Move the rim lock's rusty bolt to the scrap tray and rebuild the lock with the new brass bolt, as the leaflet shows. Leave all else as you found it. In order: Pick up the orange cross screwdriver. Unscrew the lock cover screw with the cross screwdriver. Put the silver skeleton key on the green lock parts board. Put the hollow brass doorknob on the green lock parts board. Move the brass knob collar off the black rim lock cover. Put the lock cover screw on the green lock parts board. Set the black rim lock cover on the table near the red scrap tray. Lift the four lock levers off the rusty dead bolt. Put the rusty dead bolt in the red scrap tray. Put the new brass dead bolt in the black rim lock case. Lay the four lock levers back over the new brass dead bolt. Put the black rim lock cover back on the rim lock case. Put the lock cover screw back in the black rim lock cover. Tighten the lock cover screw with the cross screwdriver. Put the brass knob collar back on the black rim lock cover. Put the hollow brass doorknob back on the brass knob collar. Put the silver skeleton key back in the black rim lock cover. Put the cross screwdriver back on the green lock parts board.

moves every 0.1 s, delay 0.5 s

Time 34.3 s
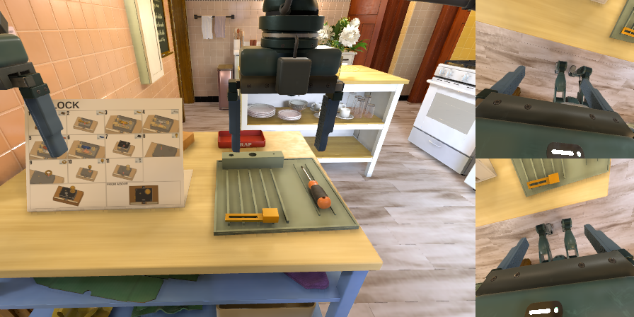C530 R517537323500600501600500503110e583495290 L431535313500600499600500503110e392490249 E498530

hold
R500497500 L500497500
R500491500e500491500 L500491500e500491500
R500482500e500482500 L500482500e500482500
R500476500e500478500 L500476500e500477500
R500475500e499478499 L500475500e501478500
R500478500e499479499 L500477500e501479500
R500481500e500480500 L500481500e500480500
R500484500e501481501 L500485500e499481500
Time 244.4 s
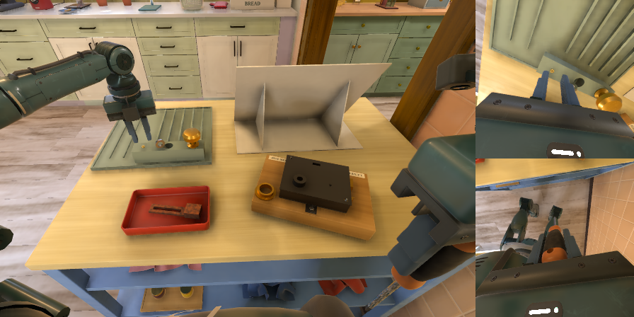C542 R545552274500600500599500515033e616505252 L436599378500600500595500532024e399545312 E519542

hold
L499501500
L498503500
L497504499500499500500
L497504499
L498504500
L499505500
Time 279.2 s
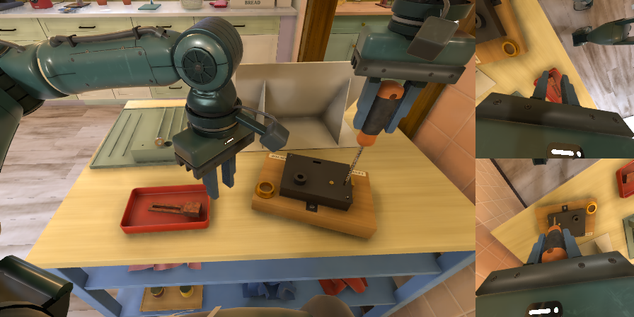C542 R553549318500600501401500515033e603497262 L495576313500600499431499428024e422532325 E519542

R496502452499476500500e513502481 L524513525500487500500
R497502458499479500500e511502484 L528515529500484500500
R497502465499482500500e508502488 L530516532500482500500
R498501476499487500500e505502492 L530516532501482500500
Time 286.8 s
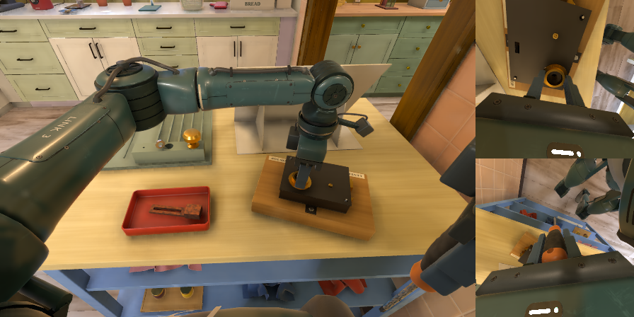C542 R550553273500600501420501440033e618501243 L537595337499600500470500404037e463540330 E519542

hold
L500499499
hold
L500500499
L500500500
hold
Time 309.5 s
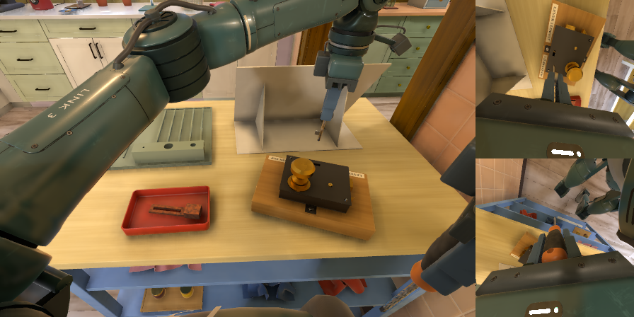C542 R550553273500600501420501440033e618500243 L551569352499600500471500404004e484526322 E519542

L499502500
hold
L500500500
hold
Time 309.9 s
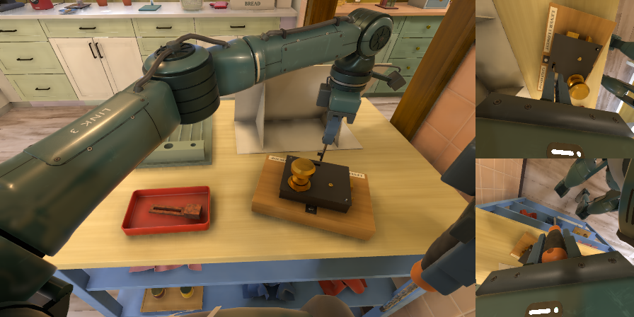C542 R550553273500600501420501440033e618500243 L552581352499600500470500405004e484533323 E519542

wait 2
L500501500
L501503501
L501505501
L500506500
L500506500
L500506500
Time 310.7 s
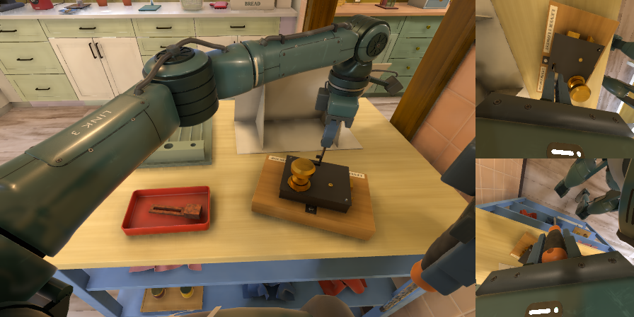C542 R550553273500600501420501440033e618500243 L552582352499600500470500404004e484533323 E519542

L500505500
L500505500
L499505500
L499506500
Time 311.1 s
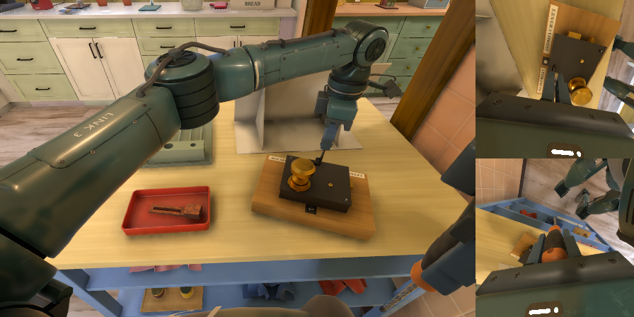C542 R550553273500600501420501440033e618500243 L552584353499600500470500404004e484535323 E519542

L500506500
L500506500
L500505500
L500505500e499498500
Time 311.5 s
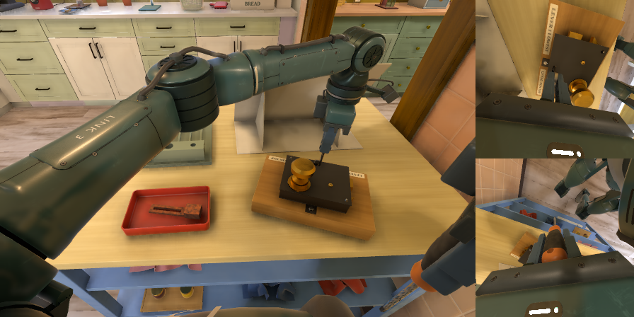C542 R550553273500600501420501440033e618500243 L552587352499600500470500404004e484536323 E519542

L500505500
L500505500
L500505500
L500500500
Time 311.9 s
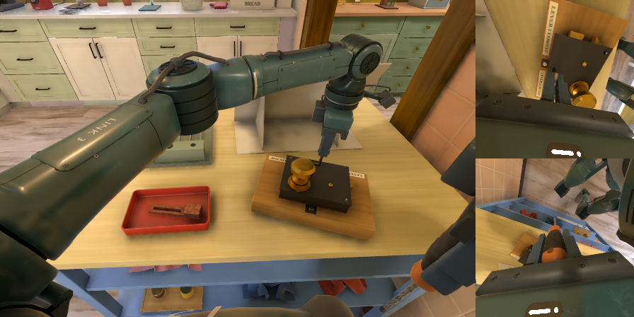C542 R550553273500600501420501440033e618500243 L552589352499600500470500404004e484537323 E519542

hold
hold
hold
hold
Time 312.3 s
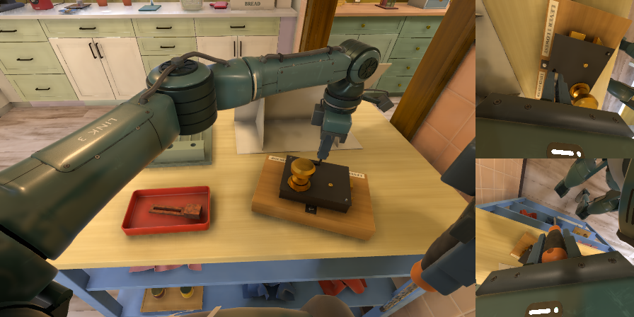C542 R550553273501600501420501440033e618501243 L552591353499600500470500404004e484537323 E519542

hold
L500500500500500500524
hold
hold
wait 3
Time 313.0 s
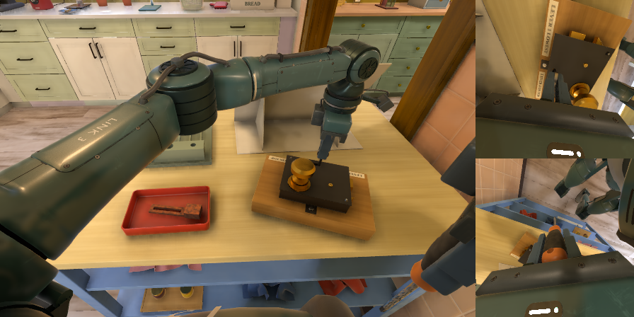C542 R550553273500600501420501440033e618500243 L552591352499600500470500404008e484537323 E519542

L500500500500500499471
hold
hold
hold
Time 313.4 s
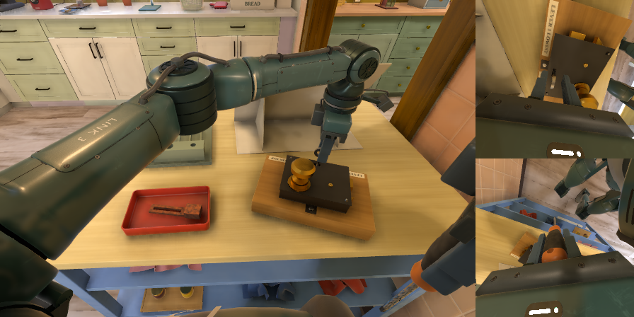C542 R550553273500600501420501440033e618500243 L552591352499600500470500404028e484537323 E519542

hold
hold
hold
hold
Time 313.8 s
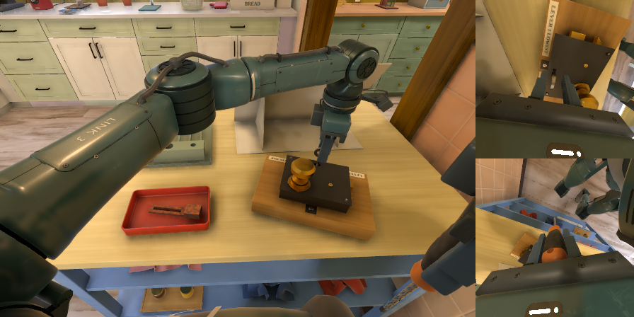C542 R550553273500600501420501440033e618500243 L552591352500600500470500404028e483537323 E519542

L501500500500500501500
L502500500500500503500
L502500499501500505500
L503500499502500506500
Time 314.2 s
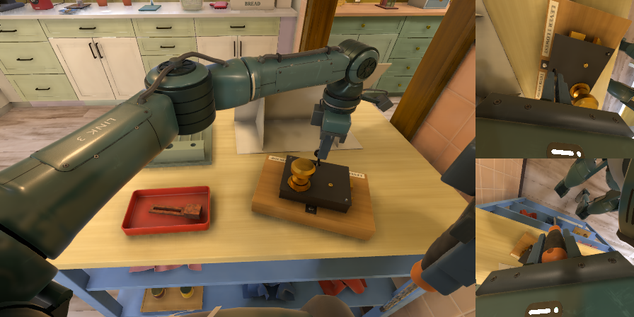C542 R550553273500600501420501440033e618500243 L552591352500600500470500404005e483537323 E519542

L503500499502500505500
hold
hold
hold
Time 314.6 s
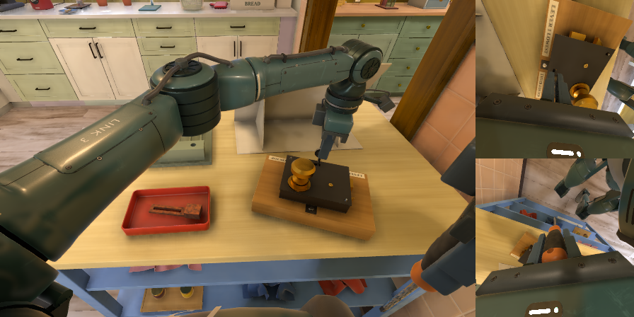C542 R550553273500600501420501440033e618500243 L553591352495600501471499404004e487537322 E519542

L500500500500500500524
hold
hold
hold
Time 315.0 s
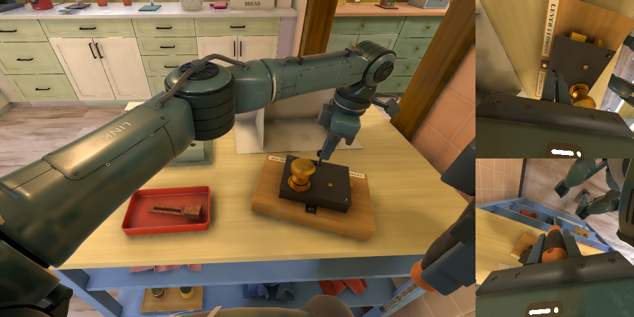C542 R550553273501600501420501440033e618500243 L554591352491600503470500404004e490536320 E519542

hold
hold
hold
hold
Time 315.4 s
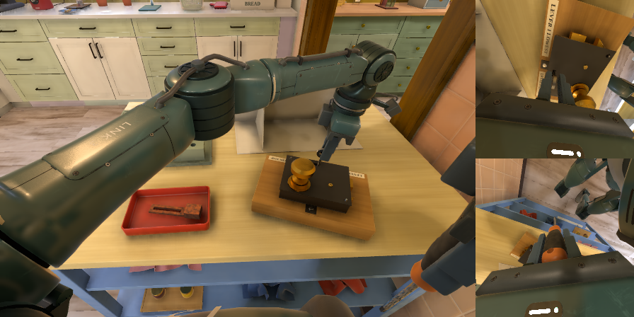C542 R550553273500600501420501440033e618500243 L554591352491600503470500404022e490536320 E519542

L500492500
L500482500
L499471499
L496467498
